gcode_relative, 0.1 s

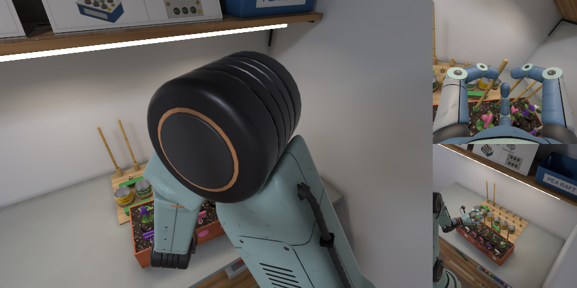R 478 38 1141, 88 -47 -2, -47 -88 -1, 24, tips 0 -20 133, 17 10 133, -17 10 132. Base. Camera 45 170 1574, 68 -37 -63, -48 -88 0

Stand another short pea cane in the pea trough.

G91 G1 X-7.6 Y3.5 Z4.9 A0.0 B-0.1 C1.0 S23.7
